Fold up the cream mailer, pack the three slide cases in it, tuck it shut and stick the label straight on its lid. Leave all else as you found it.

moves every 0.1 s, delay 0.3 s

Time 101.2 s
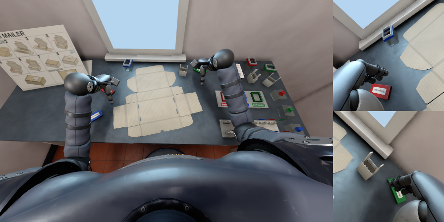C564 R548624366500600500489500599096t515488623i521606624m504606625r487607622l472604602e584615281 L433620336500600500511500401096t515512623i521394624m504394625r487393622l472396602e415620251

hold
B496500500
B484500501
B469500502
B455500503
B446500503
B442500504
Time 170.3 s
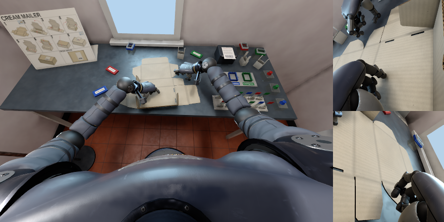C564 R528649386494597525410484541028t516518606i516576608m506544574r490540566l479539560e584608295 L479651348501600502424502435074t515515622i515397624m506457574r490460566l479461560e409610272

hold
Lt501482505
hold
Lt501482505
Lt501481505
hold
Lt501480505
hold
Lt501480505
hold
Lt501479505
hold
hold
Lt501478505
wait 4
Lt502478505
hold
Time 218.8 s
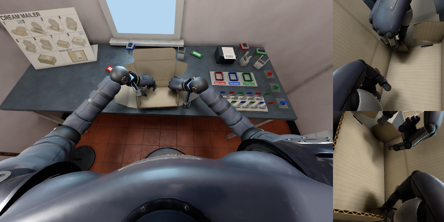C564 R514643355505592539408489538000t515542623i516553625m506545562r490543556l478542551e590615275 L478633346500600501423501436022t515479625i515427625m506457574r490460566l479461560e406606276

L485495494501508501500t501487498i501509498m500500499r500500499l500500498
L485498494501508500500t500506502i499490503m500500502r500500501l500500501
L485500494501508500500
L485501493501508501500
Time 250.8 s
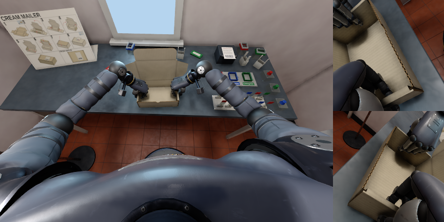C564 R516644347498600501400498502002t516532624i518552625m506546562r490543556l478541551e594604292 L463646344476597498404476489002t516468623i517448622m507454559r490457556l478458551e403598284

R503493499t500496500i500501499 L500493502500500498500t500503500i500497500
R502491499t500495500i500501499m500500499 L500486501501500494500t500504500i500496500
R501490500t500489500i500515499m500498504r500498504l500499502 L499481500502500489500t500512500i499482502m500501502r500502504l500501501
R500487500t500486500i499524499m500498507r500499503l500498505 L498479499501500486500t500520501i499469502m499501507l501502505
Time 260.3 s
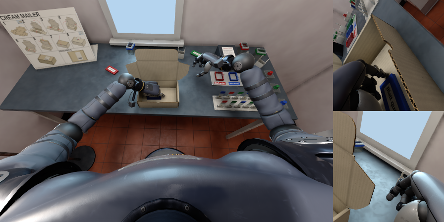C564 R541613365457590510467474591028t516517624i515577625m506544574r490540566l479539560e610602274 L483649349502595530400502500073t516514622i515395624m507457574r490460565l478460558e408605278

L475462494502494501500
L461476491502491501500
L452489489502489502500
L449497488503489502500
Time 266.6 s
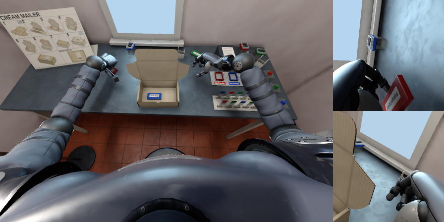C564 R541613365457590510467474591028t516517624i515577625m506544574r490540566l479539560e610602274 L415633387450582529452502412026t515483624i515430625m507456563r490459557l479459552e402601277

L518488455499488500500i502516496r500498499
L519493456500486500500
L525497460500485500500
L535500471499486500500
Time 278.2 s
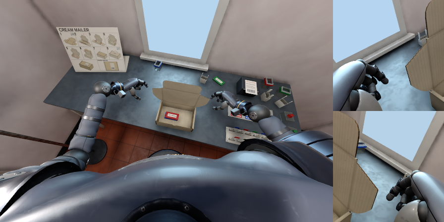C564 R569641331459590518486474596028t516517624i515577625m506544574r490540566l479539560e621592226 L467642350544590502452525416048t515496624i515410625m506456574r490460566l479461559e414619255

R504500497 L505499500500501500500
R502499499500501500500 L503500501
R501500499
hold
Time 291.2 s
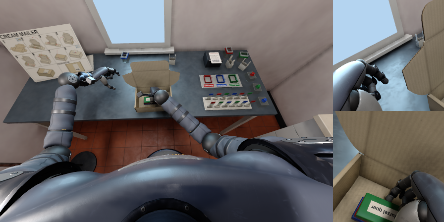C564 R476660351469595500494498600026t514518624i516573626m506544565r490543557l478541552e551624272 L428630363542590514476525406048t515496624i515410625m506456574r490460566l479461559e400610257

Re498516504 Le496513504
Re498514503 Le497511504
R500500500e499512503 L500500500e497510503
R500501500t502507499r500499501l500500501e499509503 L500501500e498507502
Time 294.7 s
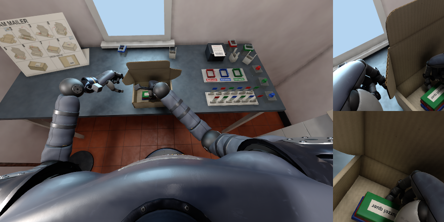C564 R476648352469595500494498600025t516518624i516572625m506545563r489543556l478541551e551623274 L445621346542589515476527407028t515482624i514421626m506457574r490460566l479461559e401614245

L516497505i502503500
L516496508
L515495510i501503500
L515495512
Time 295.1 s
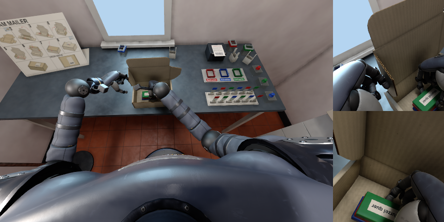C564 R476648352469595500494498600025t516518624i516572625m506545563r489543556l478541551e550623274 L451621346542590514476526406028t515482624i515422625m506457574r490460566l479461559e403615247

L513496513
L512496515
L509497513i501498500
L505499507
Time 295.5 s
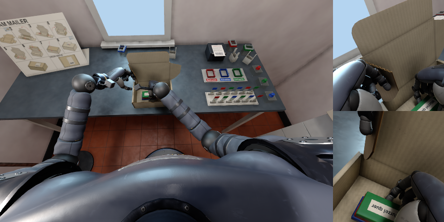C564 R475648352469595500494498600025t516518624i516572625m506545563r489543556l478541551e550623274 L457619350542590514476526406026t515482624i515426625m506457574r490460566l479461559e406616252

L495501498i500497500
L482503488
L467503486i499497500e483496477
L456503492e479492481
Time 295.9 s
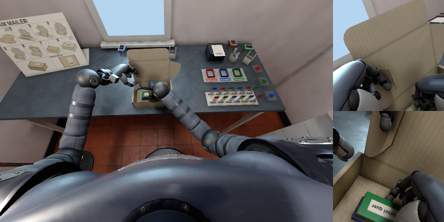C564 R475648352469595500494498600025t516518624i516572625m506545563r489543556l478541551e550623274 L460618353542590514476526407026t515482624i516426625m506457574r490460566l479461559e409616257

L462501498
R500508500 L480501501i500501500
hold
R501507499
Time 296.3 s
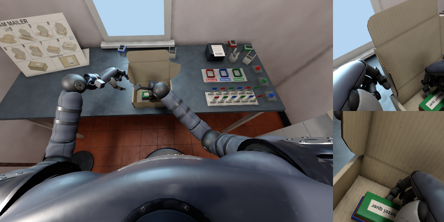C564 R475648352469595500494498600025t516518624i516572625m506545563r489543556l478541551e550623274 L444619349542590514476526407028t515482624i515423625m506457574r490460566l479461559e400613249

hold
hold
hold
hold
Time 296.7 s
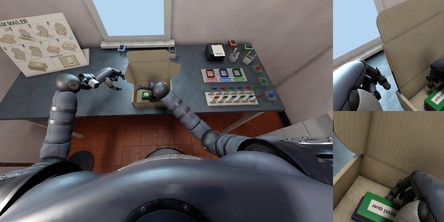C564 R475648352468595500494498600025t516518624i516572625m506545563r489543556l478541551e550623274 L442619349542590514476526407027t515482624i515424625m506457574r490460566l479461559e399613248

hold
Rt501515498i501486497 L500500502
hold
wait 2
Rt500508499i500493499e503500502 L504506482500506503500
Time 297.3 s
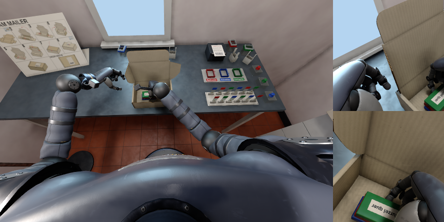C564 R475648352469595500494498600025t516518624i516572625m506545563r489543556l478541551e550623274 L442619349542590514476526407027t515482624i515424625m506457574r490460566l479461559e400613249

R500506500t500500499i500499500 L509512464501512507500
R501505499t500499500i500502500e507498506 L511514456501515509500
R500498499t500497500i500503500e510496510 L513512459500515509500
R501478500t500496500i500503500e514491523 L519510466500515509500
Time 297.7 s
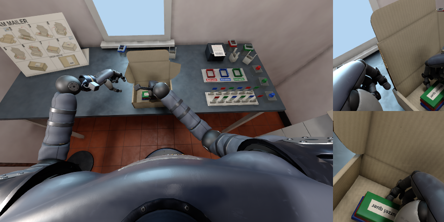C564 R475648352469595500494498600026t516518624i515572625m506545563r489543556l478541551e551623274 L444620344540591512469525408027t515482624i515424625m506457574r490460566l479461559e399612247

R503458501t500493500i500509500m500499503r500499502l500499501e519485535 L527508476500515509500
R512452500501498501500t500495500m500499506r500499504l501498505e529481537 L535505489500515509500
R524459498502497501500l501499504e532486522 L540503503501514509500
R538473498502495501500m500500506r500499506l501498504e536495500 L538504516501514509500
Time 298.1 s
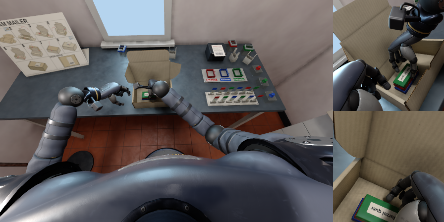C564 R476643351469595500494498600031t516514624i515576625m506545563r489543556l478541551e555621280 L450626328529596505447521418027t515482624i515424625m506457574r490460566l479461559e394610237

R548485497503494502500m500500505l501499504e545499488 L532507526500515509500
R552492496504494503500m500499505r500499504l501500504e554496483 L525509535500515509500
R553494497504494503500t499500500r500499503 L520512540501514509500
R553494497504493502500r500500502 L518516541501514509500
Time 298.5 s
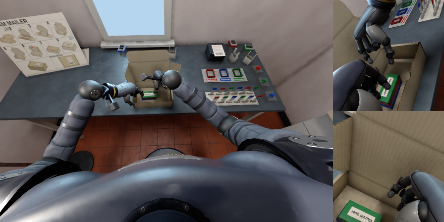C564 R490627350467594502488494599039t516510624i515583625m506544571r490541563l478539556e573616287 L467628332515599501426512433027t515482624i515424625m506457574r490460566l479461559e401612255

R553494497505493502500r500500501l500500501 L516521538501513508500
R553494498505494503500 L510525525501508505500
R550493503504493503500 L504527510
R540490517505492503500 L500518501
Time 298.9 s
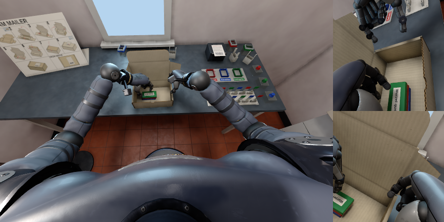C564 R513624349464593505479486597038t515510624i515583625m506543574r490540566l479539559e597610277 L474635348502600499413501451027t515482624i515424625m506457574r490460566l479461559e411609275

R528488534505493503500
R516487546505494503500
R508488547504494502500 L499501501500500500500
R503492530
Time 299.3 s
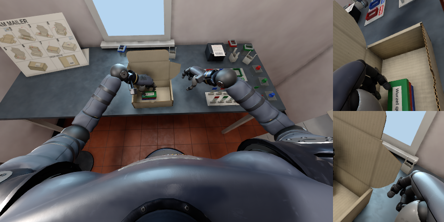C564 R530620356459591508470478593038t515510624i515583625m506543574r490540566l478539560e613598275 L475642351500600500412500453027t515482624i515424625m506457574r490460566l479461559e413609276

R501497510501499501500
hold
L501499499
L500500500
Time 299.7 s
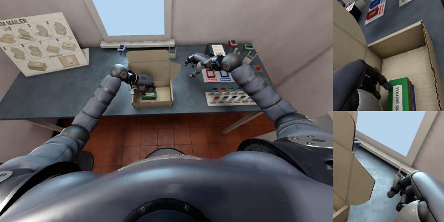C564 R532617369457590508465475590038t515510624i515583625m506543574r490540566l478539560e612595282 L475643351500600500412500453027t515482624i515424625m506457574r490460566l479461559e413609275

hold
hold
R500501499
hold
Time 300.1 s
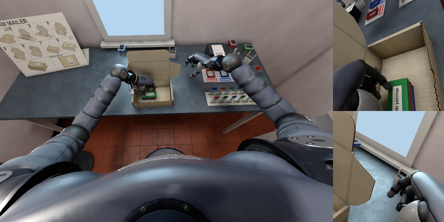C564 R532617369456589509465474590038t515510624i515583625m506543574r490540566l478539560e612595282 L475643351500600500412500453027t515482624i515424625m506457574r490460566l479461559e413609276

hold
hold
L500504500
L500510500
L500512499
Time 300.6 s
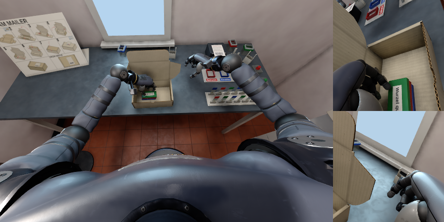C564 R532617369456589509465474590038t515510624i515583625m506543574r490540566l478539560e612595282 L475643351500600500412500453027t515482624i515424625m506457574r490460566l479461559e413609276

L499510499
L499509499
L499508499
L499507499t500500501
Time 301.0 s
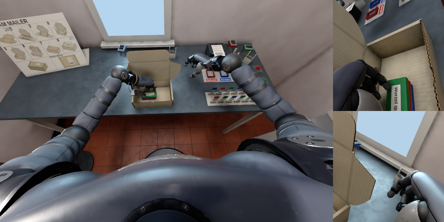C564 R532617369456589509465474590038t515510624i515583625m506543574r490540566l478539560e612596282 L475644352500600501412501453027t515483624i515424625m506457574r490460566l479461559e414610276

Li500499501
hold
hold
Li499498500
R492500499t500506500i500495500
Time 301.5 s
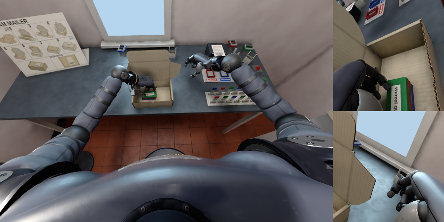C564 R532617369456589509465474590038t515510624i515583625m506543574r490540566l478539560e612596282 L475644352500600501412501453027t515482625i515425626m506457574r490460566l479461559e414610276

R479499496500499499500 L499507499
R472499493i500495500
R474501492t500499500i499500500
R483504488t500503500i500495500 Li500497500
R492507480t501509500i501490499m500500497r500500497l501500498
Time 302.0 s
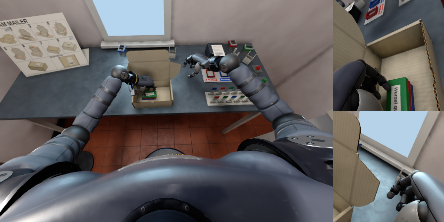C564 R527617368457590509465474590031t515515624i515579625m506543574r490540566l478539560e608598284 L475644352500600501412500453027t515482625i515425625m506457574r490460566l479461559e413610276

R497509477t501515499i502485498l501500497 L499506499
R498508478t501511499m500500497r500500497 Lt500501500
R496508480t499495500i499503500m500500503r500500502l500500502
R494507483i499507501r500500502l500500502
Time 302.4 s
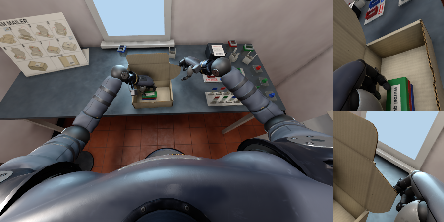C564 R521618362457590509465474590027t515518624i515576625m506543573r490540565l479539559e607601282 L475644352500600500412500453027t515482625i515424625m506457574r490460566l479461559e414610276

R492506486t499491501i499508501m500500502 Lt501501500i500499501
R490504489m500501501r500500501l500500501 L499506500
R488503492
R487501495i501499500 Ll501500500
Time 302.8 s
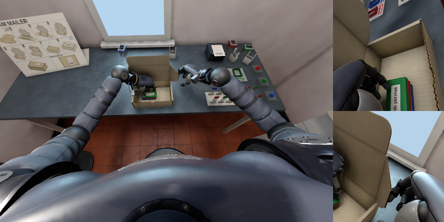C564 R519621353457590509465474590025t515520624i514577625m506543574r490540565l479539559e608603275 L475644352500600501412500453027t514482624i515423625m506457574r490460566l479461559e413610276

R486499497i501498500 Lt501501500
R485497500
R484496503i501497500 Li500498500
R484496505
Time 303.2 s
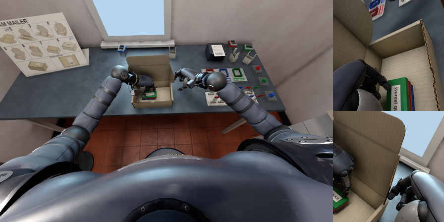C564 R515622350457590509465474590029t515517624i514579626m506544575r490540566l478539560e606606275 L475644352500600501412501453027t515483624i515424626m506457574r490460566l479461559e413610276

R484495508i501498500
R485495510 Li500498500
R485496511i501499500
R486497513i501500500
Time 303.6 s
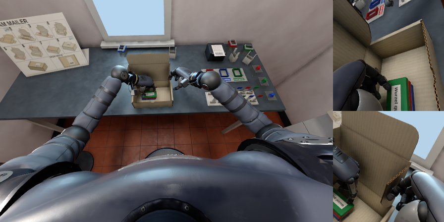C564 R508620351457590509465474590028t515517624i514576625m506544575r490540566l478539560e598609279 L475644352501600501412501453028t515483624i515424626m506457574r490460566l479461559e413610275

R489497511i501501500
R494499506i501502500
R505502498i501503500 L499507499
R520503490
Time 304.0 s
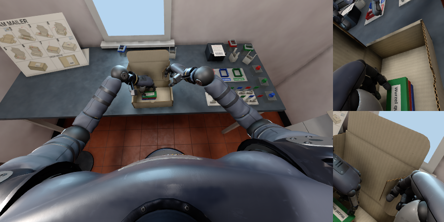C564 R502618355457590509465474590027t515517624i515574625m506544575r490540566l478539560e592609285 L475644352500600501412501453028t515483624i515424625m506457574r490460566l479461559e414610276

R534503490
R545502498i499502500
R538501504
R519500504i499500500 Li499499500
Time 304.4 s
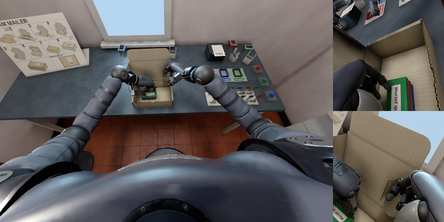C564 R507619353457590509465474590028t515517624i516576625m506544575r490540566l478539560e600607280 L475644352501600501412501453027t515482624i515424625m506457574r490460566l479461559e414610276

hold
hold
hold
hold
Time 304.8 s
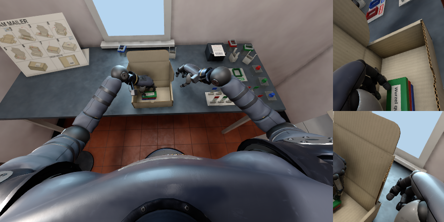C564 R519619353456590509464474590028t515517624i515577625m506544575r490540566l478539560e608603277 L475644352500600501412501453028t515483624i515424625m506457574r490460566l479461559e413610276

R498485504501506495500t500508500i500492500 L498484497
R495468508503511490500t500512500i500489500 L495464493500500499500t501500501
R493459511505514488500t500502500i500497500 L486457483502499497500
R492461511505514488500t501505499i501495499m500500499r500500499l501500499 L475466472502499496500t500499500i501501500
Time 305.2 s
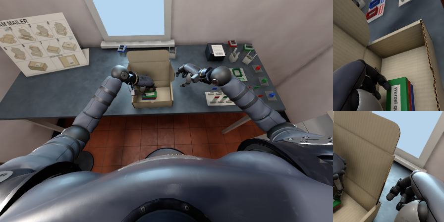C564 R519619354457590509464474590028t515517624i515577625m506544575r490540566l478539560e608603277 L475644352500600501412501453028t515483624i515424625m506457574r490460566l479461559e414610276

R489464514505514488500t500502500i500497500r500500501l501500500 L463475473503498494500
R486469519504514488500i500497500r501500500e460489544 L455480481503498493500
R479474524504514489500t500507499i500494499m500500498r500500498l500500499e455485543 L452479489503499494500t499500500
R471478524505513490500t500502500i499498500m500500501r499500500l499500500 L454474493503499494500
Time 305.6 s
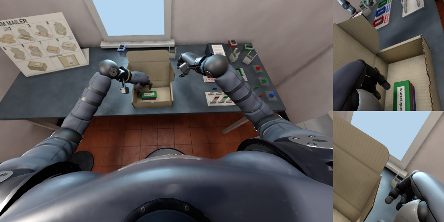C564 R517602359476595522479473594016t515525624i516568625m506544574r490540565l479539559e593603293 L468628343505600503413505452028t516483625i515423625m506457574r490460566l479461559e402607268

R459485515504508492500t500503499i500497499m500500501r499500500l500500499 L460466492503498494500
R450493504503504496500t500498501i500501501r500500501l500500501 L469462490503498494500
R447498498503501499500t500503500i500497500l501500500 L483474493
R450500496503500500500t501508498i501493498m500500497r500501498l501501498e459495508
